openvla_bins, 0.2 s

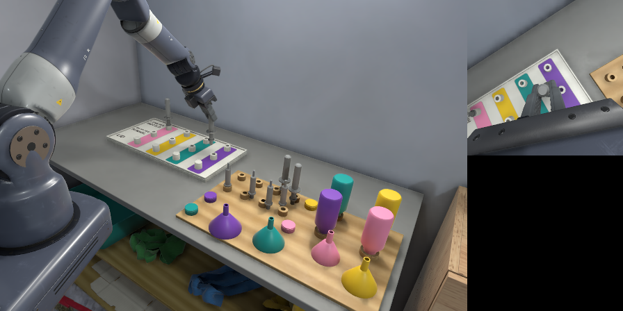R -76 -134 1095, 35 63 69, 64 38 -67, 17. Base. Camera 1326, 4 -88 -47

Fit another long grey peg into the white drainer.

107 111 154 130 116 122 0 128 128 128
